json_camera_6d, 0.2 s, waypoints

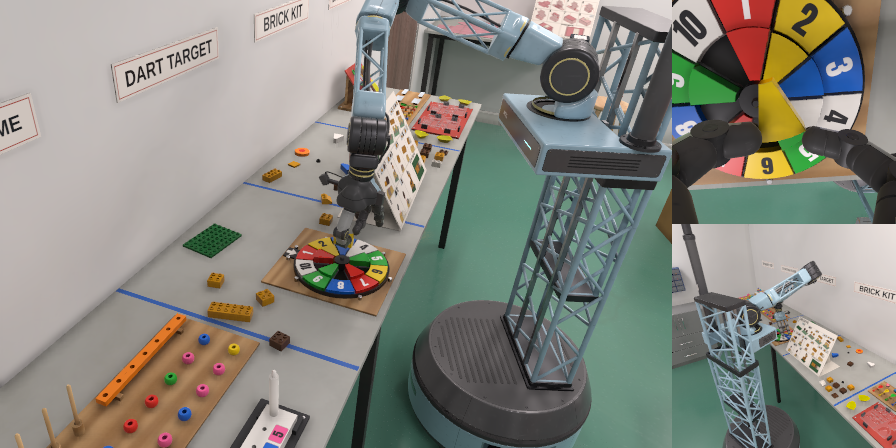R 39 33 1360, -11 83 55, 47 -45 76, 31, tips 0 -29 158, 30 105 171, 0 25 160, -30 106 171. Base. Camera 826, 6 -85 -53
{"arm": {"position": [0.039, 0.033, 1.360], "rotation": [-0.878, -0.339, 0.337, 0.466, -0.451, 0.761], "gripper": 0.031, "thumb": [0.000, -0.029, 0.158], "index": [0.030, 0.105, 0.171], "middle": [0.000, 0.025, 0.160], "ring": [-0.030, 0.106, 0.171]}, "base": [0.000, 0.000, 0.000]}

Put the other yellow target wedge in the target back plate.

{"arm": {"position": [0.070, 0.064, 1.337], "rotation": [-0.791, -0.401, 0.462, 0.605, -0.396, 0.691], "gripper": 0.016, "thumb": [0.000, -0.027, 0.158], "index": [0.030, 0.107, 0.171], "middle": [0.000, 0.020, 0.158], "ring": [-0.030, 0.106, 0.171]}, "base": [0.000, 0.000, -0.001]}
